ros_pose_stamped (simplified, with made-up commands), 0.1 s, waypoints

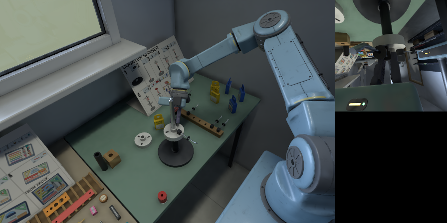R 503 -34 177, -31 57 -76, -87 -49 -1, 13. Base. Camera 126 354 738, 54 -49 -69, -73 -68 -8
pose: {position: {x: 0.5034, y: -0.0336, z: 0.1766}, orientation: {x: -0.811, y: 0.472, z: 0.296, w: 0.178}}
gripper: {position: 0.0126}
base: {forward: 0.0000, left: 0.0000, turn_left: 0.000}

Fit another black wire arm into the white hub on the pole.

pose: {position: {x: 0.5034, y: -0.0336, z: 0.1666}, orientation: {x: -0.808, y: 0.478, z: 0.297, w: 0.175}}
gripper: {position: 0.0258}
